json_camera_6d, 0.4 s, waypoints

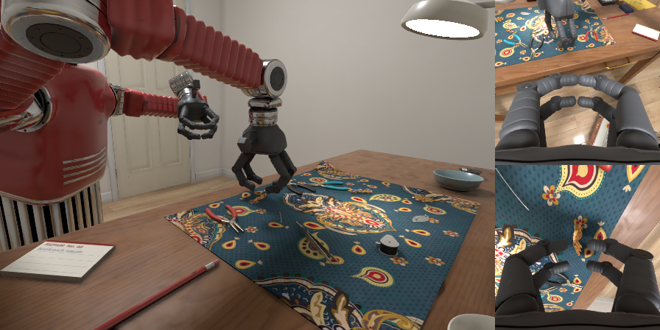R 37 54 607, 3 94 33, -88 -14 46, 25, tips 18 -20 130, 18 20 131, -18 21 130, -18 -20 130. L -123 -85 750, 37 74 -56, -89 10 -45, 0, tips 19 7 130, 18 -6 130, -18 -9 129, -18 8 129. Camera 222, 2 -97 -25
{"right": {"position": [0.037, 0.054, 0.607], "rotation": [-0.483, 0.305, -0.821, -0.875, -0.136, 0.464], "gripper": 0.025, "thumb": [0.018, -0.020, 0.130], "index": [0.018, 0.020, 0.131], "middle": [-0.018, 0.021, 0.130], "ring": [-0.018, -0.020, 0.130]}, "left": {"position": [-0.123, -0.085, 0.750], "rotation": [0.279, -0.659, -0.698, -0.887, 0.101, -0.450], "gripper": 0.000, "thumb": [0.019, 0.007, 0.130], "index": [0.018, -0.006, 0.130], "middle": [-0.018, -0.009, 0.129], "ring": [-0.018, 0.008, 0.129]}}

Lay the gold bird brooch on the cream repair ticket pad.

{"right": {"position": [0.034, 0.058, 0.606], "rotation": [-0.454, 0.214, -0.865, -0.891, -0.135, 0.434], "gripper": 0.025, "thumb": [0.018, -0.020, 0.130], "index": [0.018, 0.020, 0.131], "middle": [-0.018, 0.021, 0.130], "ring": [-0.018, -0.020, 0.130]}, "left": {"position": [-0.123, -0.085, 0.750], "rotation": [0.279, -0.659, -0.698, -0.887, 0.101, -0.450], "gripper": 0.000, "thumb": [0.019, 0.005, 0.129], "index": [0.018, -0.003, 0.129], "middle": [-0.018, -0.009, 0.129], "ring": [-0.018, 0.007, 0.129]}}
